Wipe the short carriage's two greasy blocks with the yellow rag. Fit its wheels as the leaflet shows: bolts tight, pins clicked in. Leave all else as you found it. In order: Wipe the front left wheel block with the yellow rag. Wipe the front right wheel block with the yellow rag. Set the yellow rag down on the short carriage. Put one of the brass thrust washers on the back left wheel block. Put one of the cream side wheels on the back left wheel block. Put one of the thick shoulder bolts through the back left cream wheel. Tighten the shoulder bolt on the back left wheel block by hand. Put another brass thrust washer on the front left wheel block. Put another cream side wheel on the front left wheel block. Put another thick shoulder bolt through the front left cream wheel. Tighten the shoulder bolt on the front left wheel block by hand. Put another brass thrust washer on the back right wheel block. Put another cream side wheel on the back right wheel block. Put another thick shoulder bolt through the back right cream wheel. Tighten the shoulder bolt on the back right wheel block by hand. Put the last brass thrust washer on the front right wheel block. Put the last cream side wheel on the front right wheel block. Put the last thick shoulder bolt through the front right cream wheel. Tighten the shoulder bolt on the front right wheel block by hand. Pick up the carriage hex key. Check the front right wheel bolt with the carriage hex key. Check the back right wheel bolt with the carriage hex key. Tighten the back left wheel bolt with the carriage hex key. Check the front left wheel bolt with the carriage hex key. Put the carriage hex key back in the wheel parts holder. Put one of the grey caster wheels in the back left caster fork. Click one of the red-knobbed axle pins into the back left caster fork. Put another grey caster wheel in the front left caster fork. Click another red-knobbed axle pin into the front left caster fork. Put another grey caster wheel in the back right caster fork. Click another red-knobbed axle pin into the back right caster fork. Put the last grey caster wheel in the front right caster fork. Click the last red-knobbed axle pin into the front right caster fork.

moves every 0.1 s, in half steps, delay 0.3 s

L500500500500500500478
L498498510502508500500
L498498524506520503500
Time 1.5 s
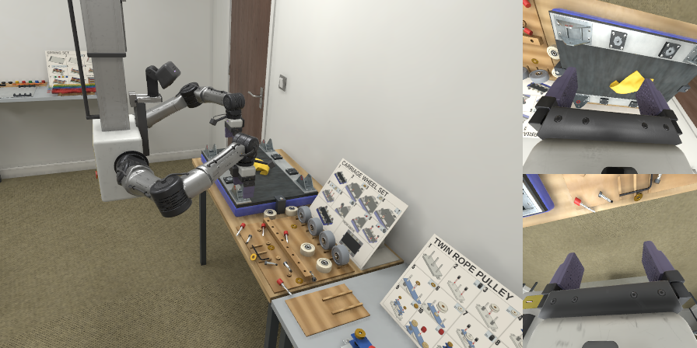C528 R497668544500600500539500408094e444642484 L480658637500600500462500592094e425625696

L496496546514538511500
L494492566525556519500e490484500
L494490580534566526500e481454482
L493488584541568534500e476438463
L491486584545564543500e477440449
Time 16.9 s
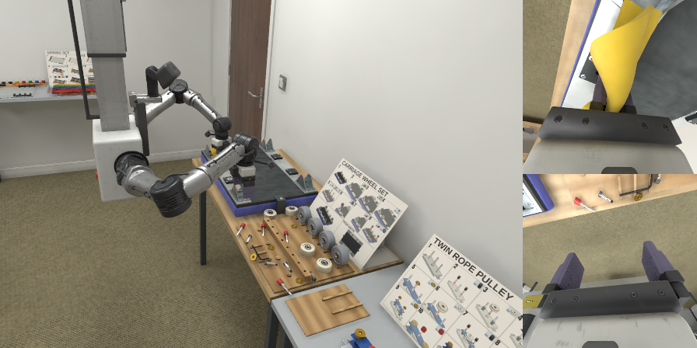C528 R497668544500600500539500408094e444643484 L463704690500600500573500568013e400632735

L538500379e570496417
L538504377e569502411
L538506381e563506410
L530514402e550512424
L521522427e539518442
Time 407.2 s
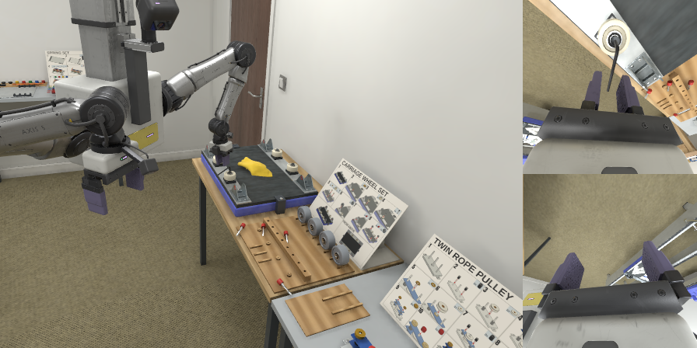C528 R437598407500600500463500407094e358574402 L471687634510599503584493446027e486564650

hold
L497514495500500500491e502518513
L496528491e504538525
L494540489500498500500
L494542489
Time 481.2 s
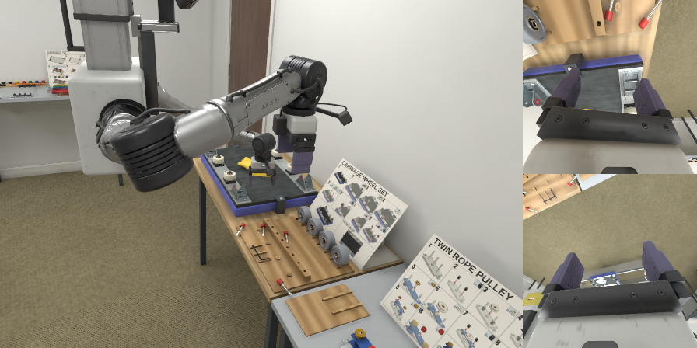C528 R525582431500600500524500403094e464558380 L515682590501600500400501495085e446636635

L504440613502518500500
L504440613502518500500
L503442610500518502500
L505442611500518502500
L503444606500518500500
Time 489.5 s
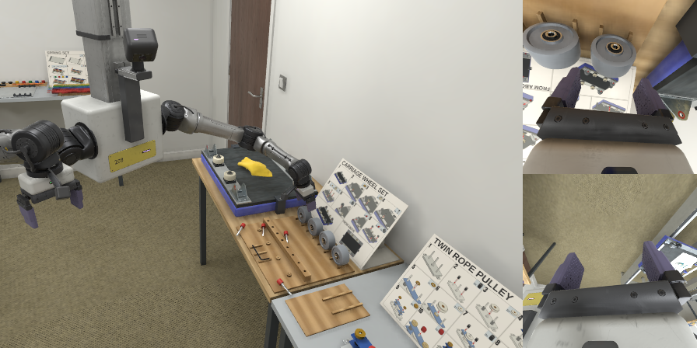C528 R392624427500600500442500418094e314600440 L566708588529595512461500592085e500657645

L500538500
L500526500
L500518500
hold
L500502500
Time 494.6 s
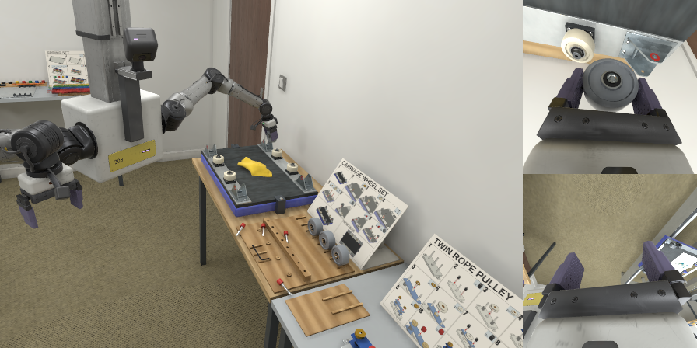C528 R391624426500600500442500418094e314599440 L530688734529595512461500592075e447608705

L496508524
L499504506
L500500502
hold
hold
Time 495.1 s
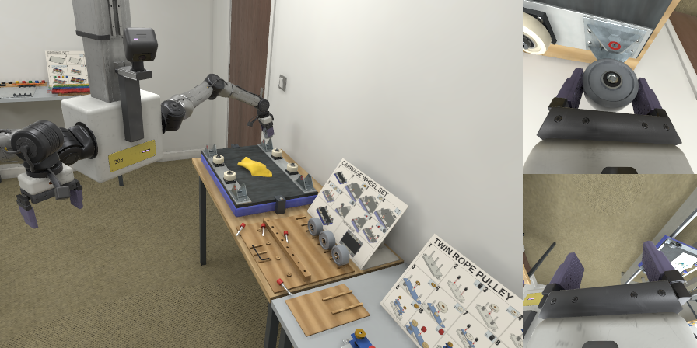C528 R391624426500600500442500418094e314599440 L525690753529595512461500592075e448616706

L502510498
L502522498
L502534498
L502540500500500498500
L500538500
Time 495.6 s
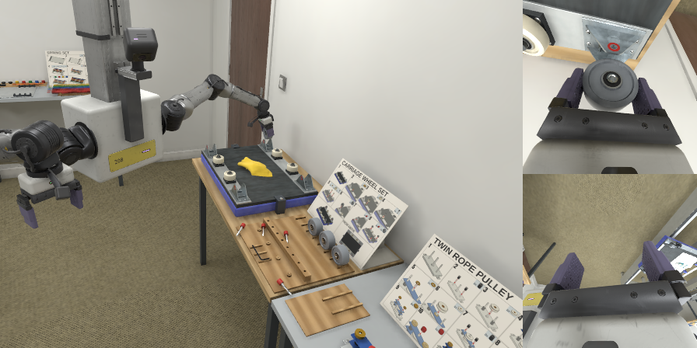C528 R391624427500600500442500418094e314599440 L525691753529595512461500592076e448616706

L500530500
L500524500
L500522500
L500516502
L500512500
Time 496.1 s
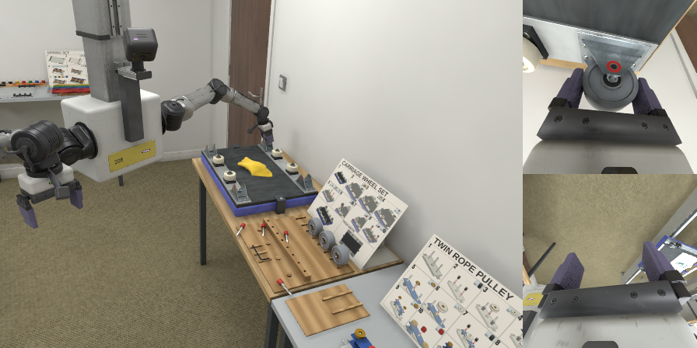C528 R391624426500600500442500418094e314599440 L525701753529595512461500592076e451621706

hold
hold
hold
L500500500500500500513
hold
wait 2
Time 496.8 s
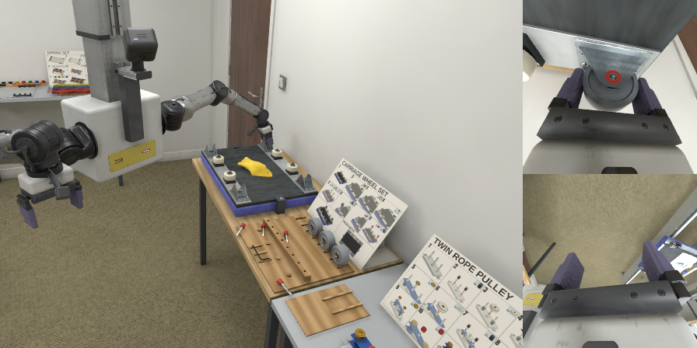C528 R391624426500600500442500418094e314599440 L525704753529595512461500592076e453623705

hold
hold
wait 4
L500492500
L500480500
L500464500
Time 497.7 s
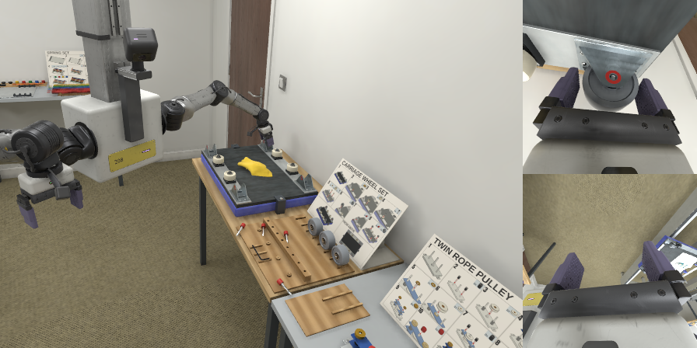C528 R391624426500600500442500418094e314599440 L525704753529595512461500592089e453623705

L500448502
L500446502
L500458500
L500474500
L500490498
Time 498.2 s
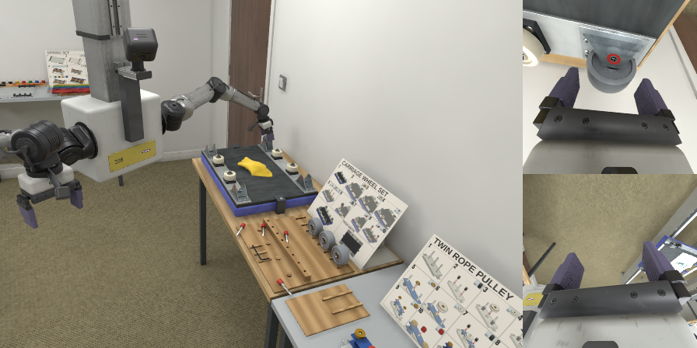C528 R391624426500600500442500418094e314599440 L525695753529595512461500592089e450619706

hold
hold
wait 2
L497498481502506502460
L495498459503514505460
L489500427507526505460
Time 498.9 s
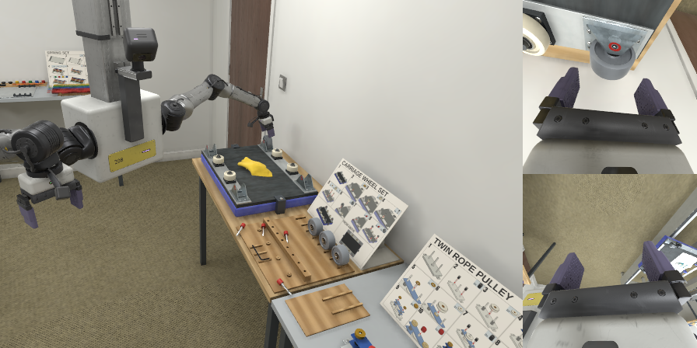C528 R391624426500600500442500418094e314599440 L525691753529595512461500592089e448616706

L485502400511536508500
L482502383510542510460
L482504375510544512460
L482504373510546512468
L482506373510546512500
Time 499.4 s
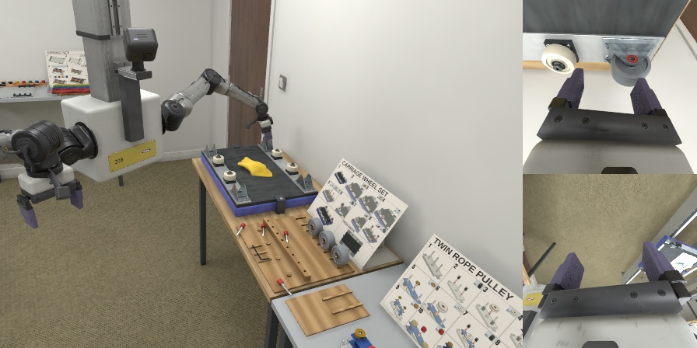C528 R391624427500600500442500418094e314599440 L523691738527595513479493597071e443608707

L482506373508546512500e505484493
L480506372508546512500e509492494
L480506372508548512500e518498493
L482506373508548512500
L483506371508546512500
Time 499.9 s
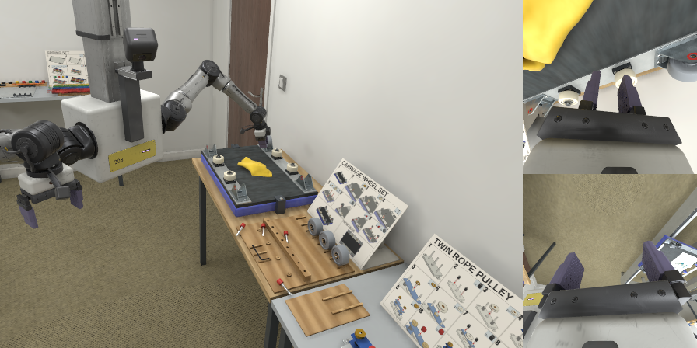C528 R392624426500600500442500418094e314599440 L518692704522597512521483596030e442599704

L482506373508546510500
L482506373506546511500
L482506375506546511500
L482506375506546511500
L482506373504546511500
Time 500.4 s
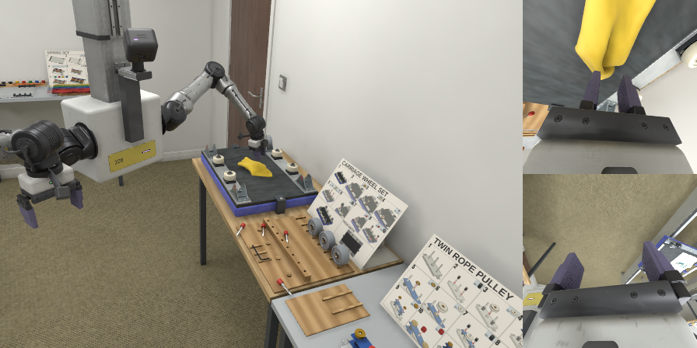C528 R392624427500600500442500418094e314600440 L514693673518598511558480579030e450601702

L482506373504546511500
L480504372504548509500
L482504373504548509500
L482508373504546511500
L482512375504546511500e574606418
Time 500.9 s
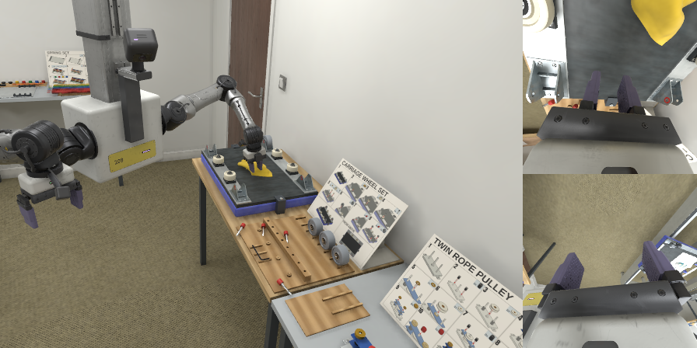C528 R392624427500600500442500418094e314600440 L509694639513599510588484545030e467617697

L481518377503546509500e568592406
L484534383503544509500
L483550389503540509500
L484560398501538508500
L486562410499534506500
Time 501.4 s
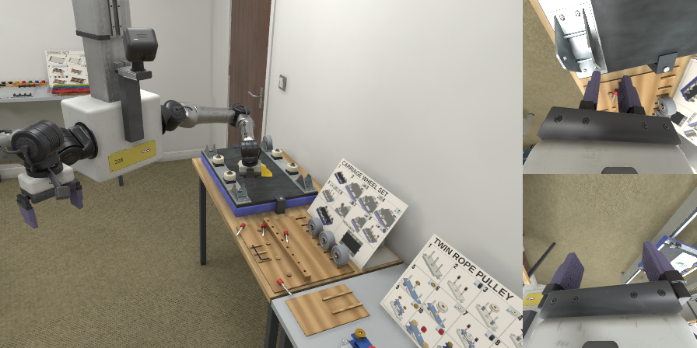C528 R392624426500600500442500418094e314599440 L503697602508599510600492498030e486645678

L489552435501524504500
L493534458502516502500
L498516479500508502500
hold
hold
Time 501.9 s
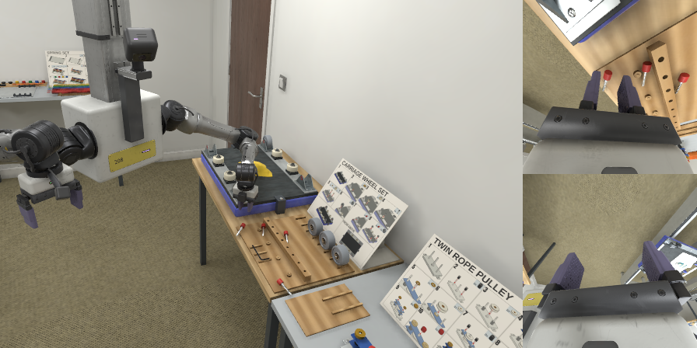C528 R391624426500600500442500418094e314599440 L500711576504599509594499466030e494663654

hold
L500514500
L500532500
L500550500
L500558500
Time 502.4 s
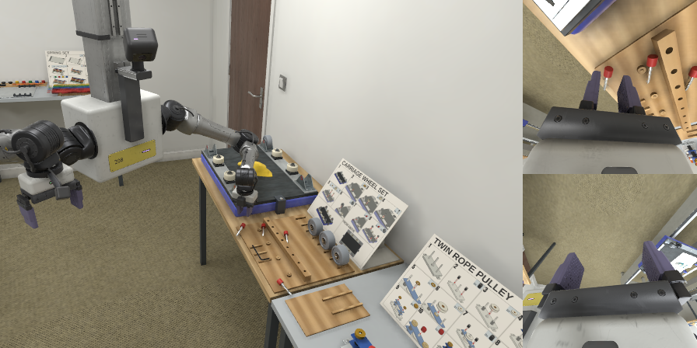C528 R391624427500600500442500418094e314599440 L499714574504600509593500463030e495665651

L498552500
L500540502
L500526502
L502516500
L500508498498500500500
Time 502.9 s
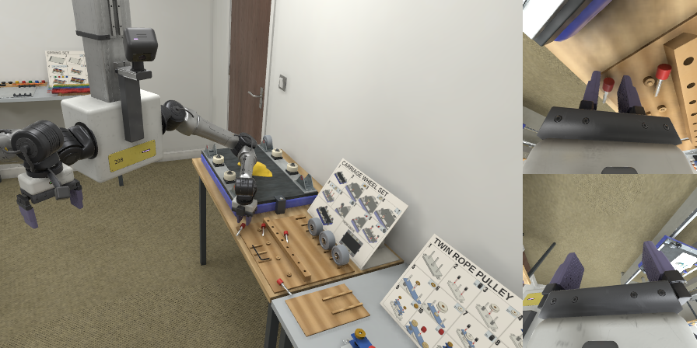C528 R391624426500600500442500418094e314599440 L499726574503600509593500463030e492670650

hold
hold
hold
L500498500500500500470
hold
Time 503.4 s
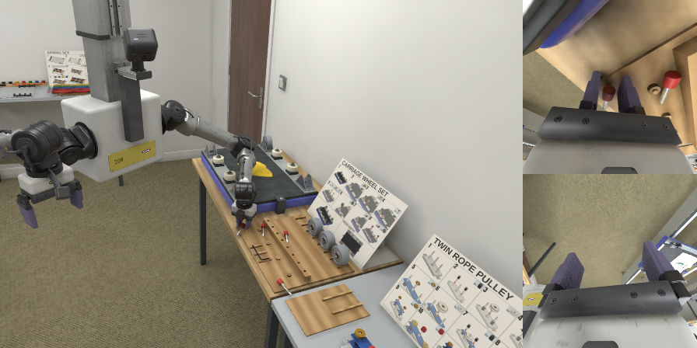C528 R391624426500600500442500418094e314599440 L499730574504600508593500463030e492671650

hold
hold
hold
hold
hold
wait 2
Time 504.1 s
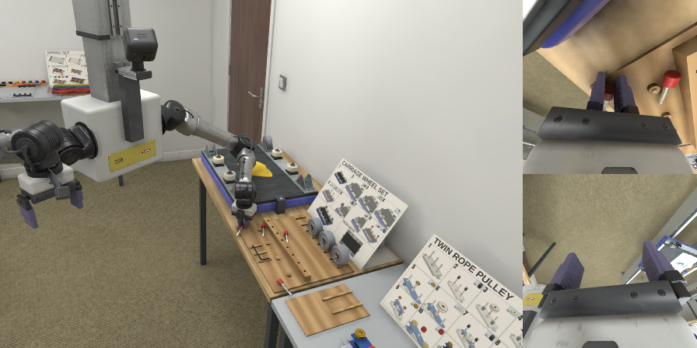C528 R391624426500600500442500418094e314599440 L499730574504600508593500463017e492671650

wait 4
L500498500
L500490502
L501476504500498500500
L501456514500494500500
L503434531500486498500
L501420553498480498500
L501412573498472498500
L501416587499466496500
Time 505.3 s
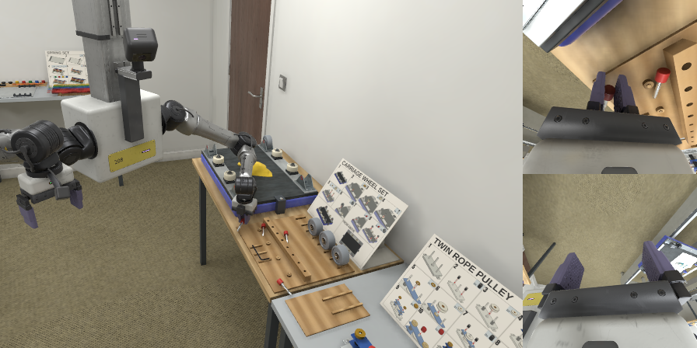C528 R391624426500600500442500418094e314599440 L499723576504600508594499466017e492669652

L501424596499462496500
L502436604498458498500
L502450612496454497500
L501468618497454495500
L500484624497452495500
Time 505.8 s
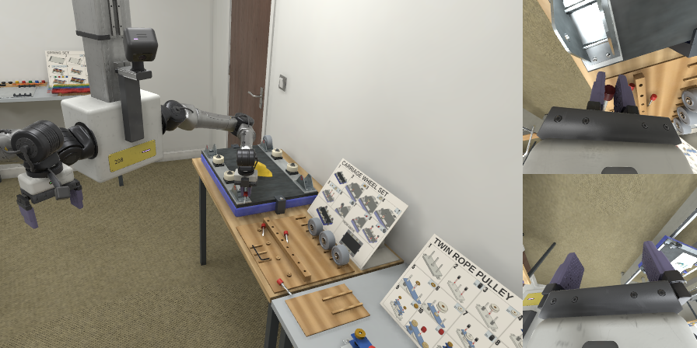C528 R391624426500600500442500418094e314599440 L499701597505600508600495495017e488652672

L500492624497450495500e420378563
L502494624497450495500e416388550
L502494624497450495500
L502494626497450495500
L502496626497450493500
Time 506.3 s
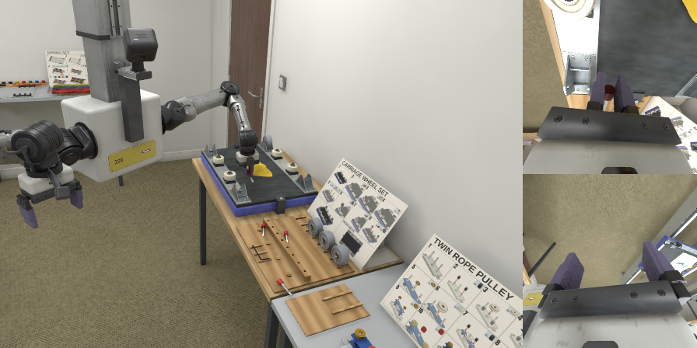C528 R391624427500600500442500418094e314600440 L500695627506600507593492535017e470620695

L502496626495450493500
L502496626495450495500e437452509
L502496626497452495500e443470510
L502496626497450495500
L500496624495450495500
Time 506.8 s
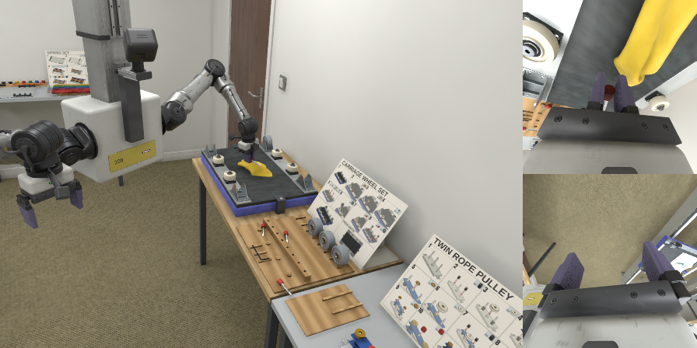C528 R391624426500600500442500418094e314600440 L500693661508599506566490574017e449597701

L500496624495450495500
L502494626497452495500
L502496626496452497500
L502496624494450497500
L502496624495450495500
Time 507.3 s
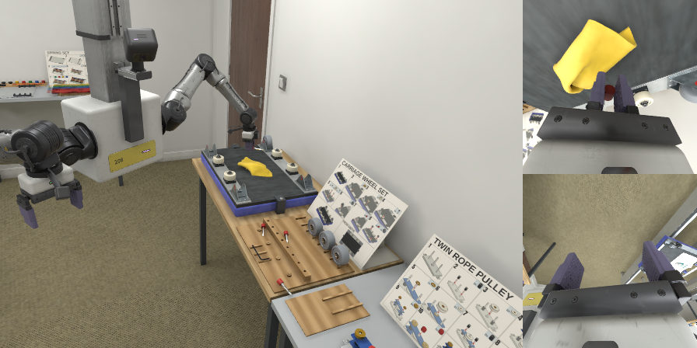C528 R391624427500600500442500418094e314600440 L500692698509599505520493598017e436592703

L500498622495452495500
L501508608496456497500
L501522584498466498500
L502540555498478498500
L501556527500490498500
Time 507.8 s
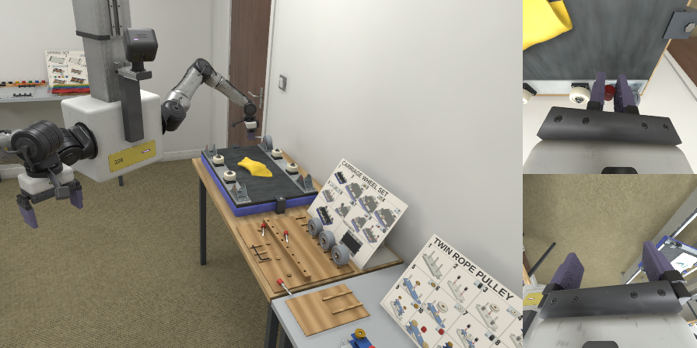C528 R391624427500600500442500418094e314600440 L500692732511599504475499597017e432598707

L501558506500496500500
L500544498
L502526498
hold
hold
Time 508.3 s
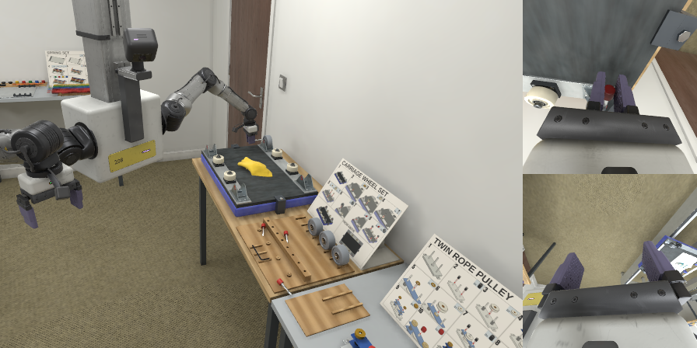C528 R391624426500600500442500418094e314600440 L501702742511599505461500592017e437609708

hold
hold
hold
L498502500
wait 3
L508498503
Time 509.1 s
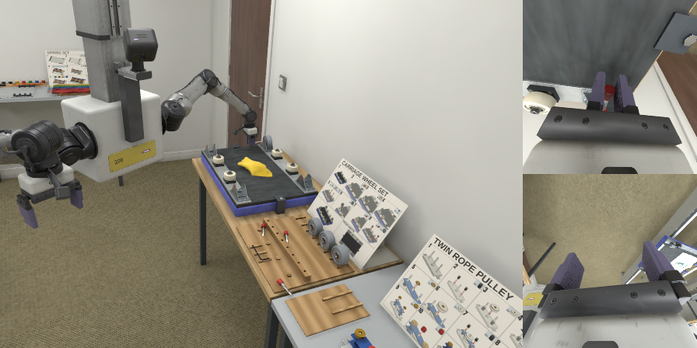C528 R391624426500600500442500418094e314600440 L501706742511599505461500592017e439611708

L513498504
L515500505
L511500506
L506500503
hold
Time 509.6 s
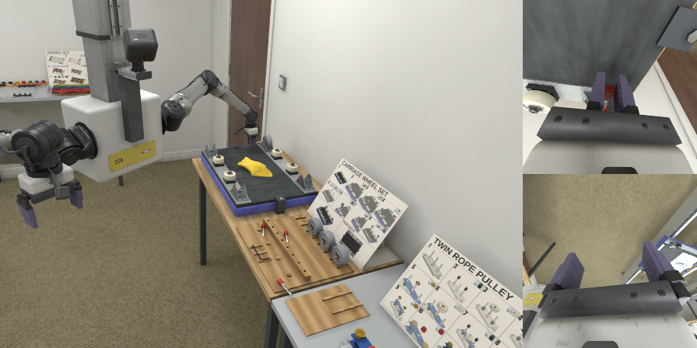C528 R391624427500600500442500418094e314600440 L502706743511599504461500592017e440611708

hold
L506500503
L509500506
L511500504
L509500504
L506500503
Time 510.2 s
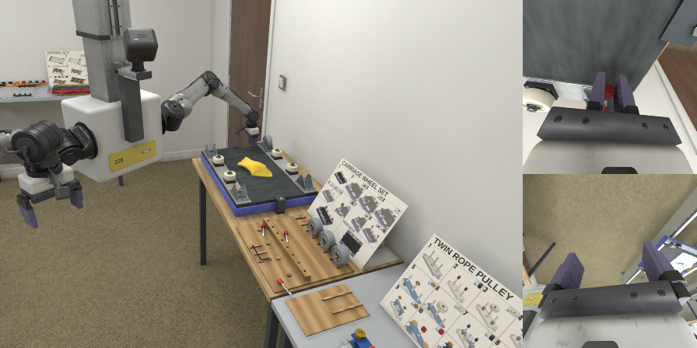C528 R391624426500600500442500418094e314600440 L504706743511599505461500592017e441613708

hold
hold
L508500503
L517498507
L523498508
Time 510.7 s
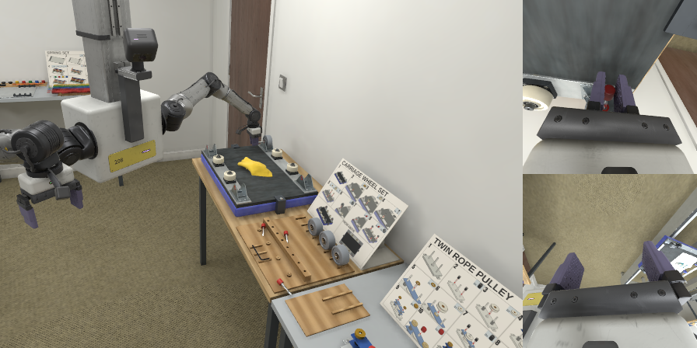C528 R391624426500600500442500418094e314600440 L506706744511599505461500592017e443614708

L526500511
L530500512
L530500512
L536500515
L540498517
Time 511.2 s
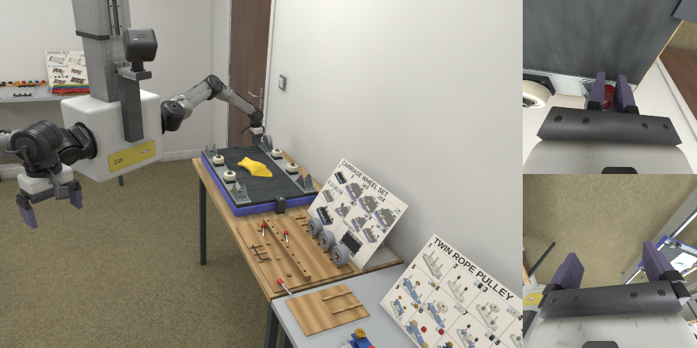C528 R391624426500600500442500418094e314599440 L509706746510599504461500592018e446617707

L534498514
L525498509
hold
hold
L504498501
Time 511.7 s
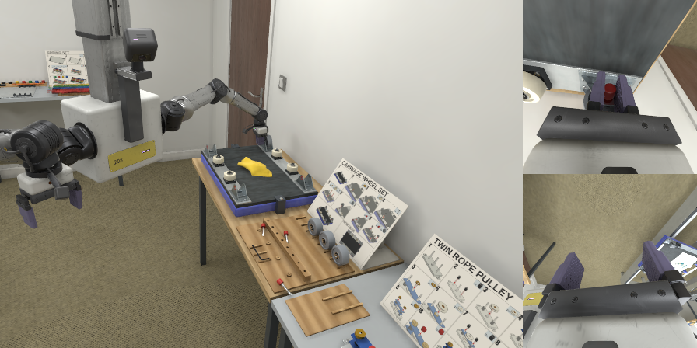C528 R391624426500600500442500418094e314600440 L515706748510599504461500592018e452621705

L496498497
hold
L496498497
hold
hold
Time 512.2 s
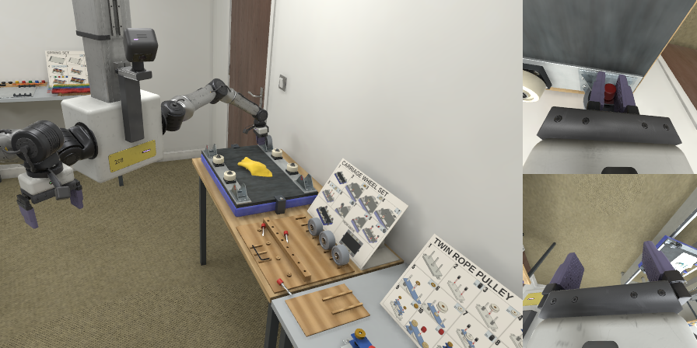C528 R391624427500600500442500418094e314600440 L515706748510599505461500592018e452621705

L498498498500502500514
L498498500
L500500500
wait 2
L498498500
L494492499
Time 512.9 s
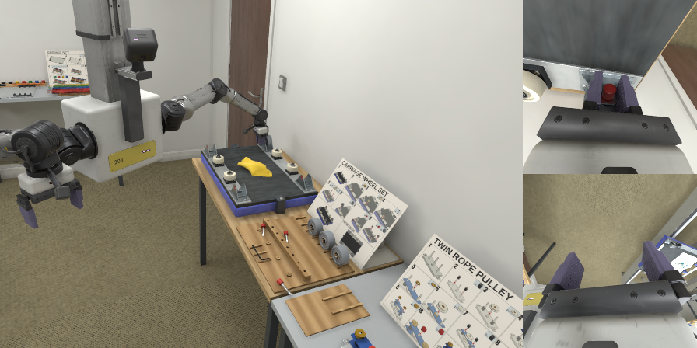C528 R391624427500600500442500418094e314599440 L515706748510599505461500592024e451621705

L491484496
L487462494
L487442494
L490444498
L494458497
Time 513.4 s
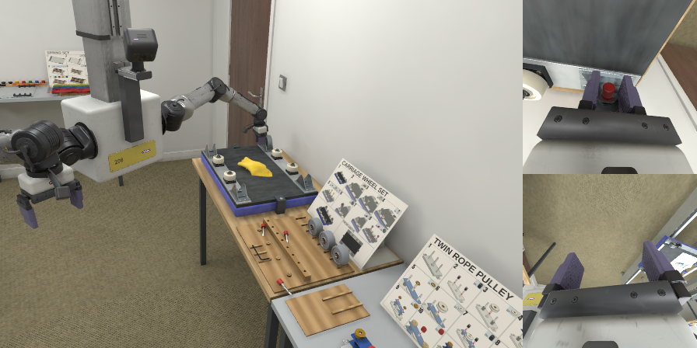C528 R392624426500600500442500418094e314600440 L514705748511599505461500592032e450619706

L496478497
hold
hold
L500500500
L500502500500500500469
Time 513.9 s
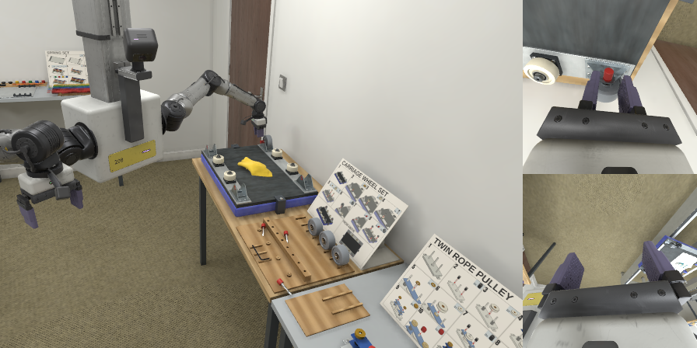C528 R392624427500600500442500418094e314600440 L512692747511599505461500592032e443611707

L494512497497500506500
L491524496494500513500
L489538494493500515500
L491548494496500513500
L496548499
L504540503
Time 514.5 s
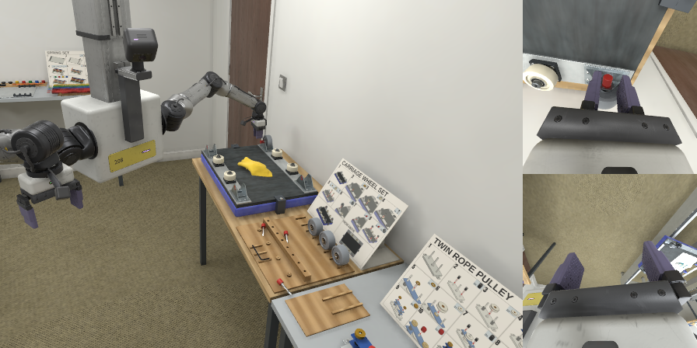C528 R391624427500600500442500418094e314600440 L510696746505600502461500592023e445613707

L511524506
L515510507
L517502505
L519500506
hold
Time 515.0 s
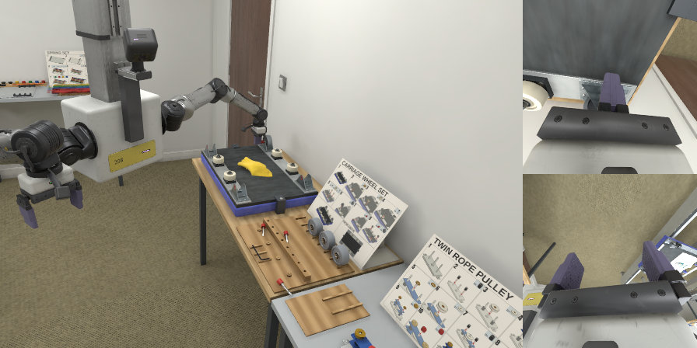C528 R391624426500600500442500418094e314600440 L510706746500600500461500592000e452620705

hold
hold
L508496499500500498530
L502488498
L498464498
L498440498
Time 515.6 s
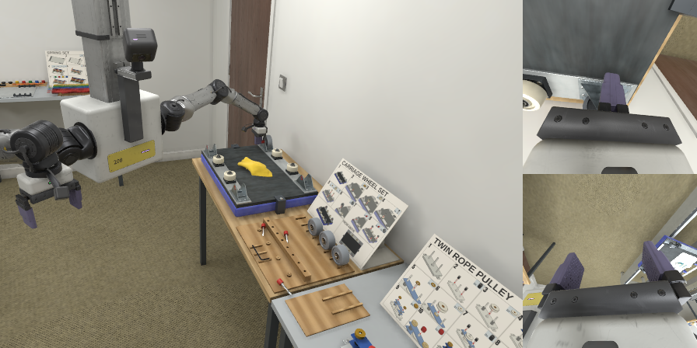C528 R391624426500600500442500418094e314600440 L511706747500600500461500592000e453621705

L500436502
L502450502
L502474498
L500492498
R500500500
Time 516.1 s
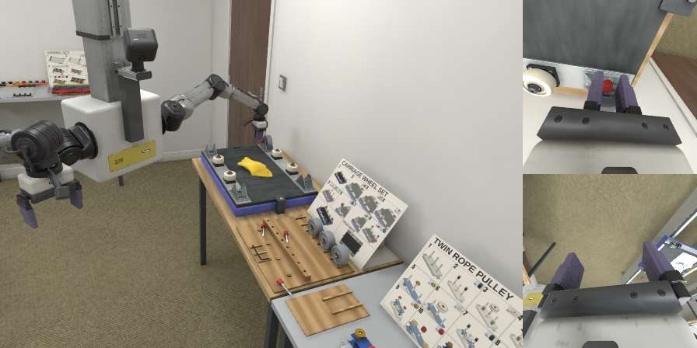C528 R391624427500600500442500418094e314600440 L511696747500600501461500592027e448615706

hold
L502500498
L505500483500502500500
L509502459500504500500
L517502430500508500500
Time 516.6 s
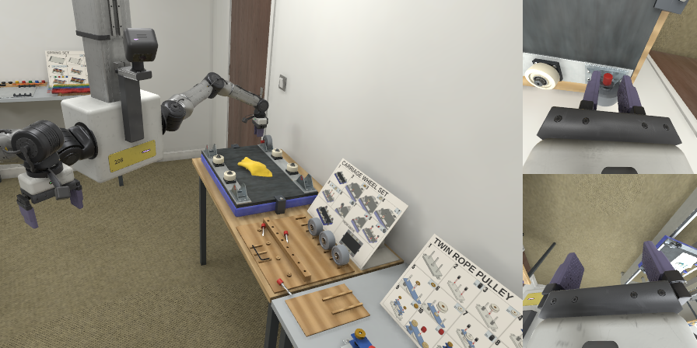C528 R392624427500600500442500418094e314600440 L511692746500600500461500592030e447614706

L524500403500512502500
L529500385500514500500
L532502380500516500500
L530502377498516500500
L530502375498516500500
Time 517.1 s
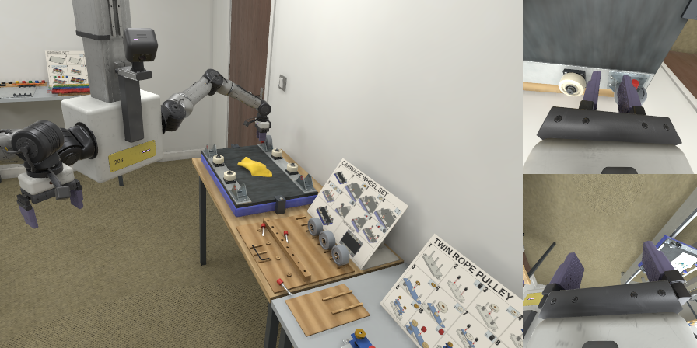C528 R392624427500600500442500418094e314599440 L515692729500600501468499595030e446610706

L532502376500516500500
L532500378500516502500
L530500377498516502500
L530502377498516500500
L529502383500514500500
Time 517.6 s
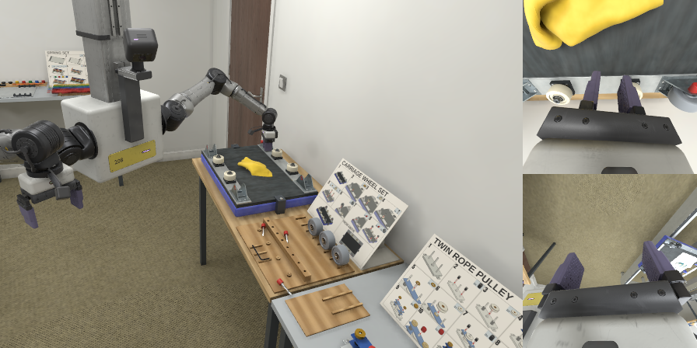C528 R392624427500600500442500418094e314599440 L524693696500600501482499598030e451608704

L527502393500512500500
L521500418500510500500
L514500446498508500500
L507500475
hold
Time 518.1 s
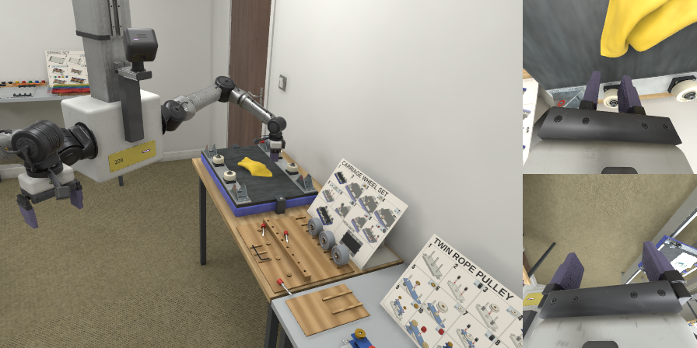C528 R392624426500600500442500418094e314599440 L532693665500600501495499600030e463616699

hold
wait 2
L500500500 B503499502
B509495507
B518488514
B527482522
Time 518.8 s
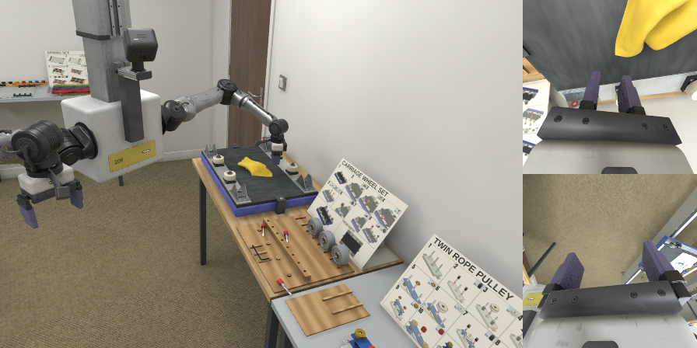C528 R392624427500600500442500418094e314599440 L533693660500600500498500600030e466619698

L501502492500500500500 B536477528
L503500496 B542472534
B547467538
B550462541
B552458543
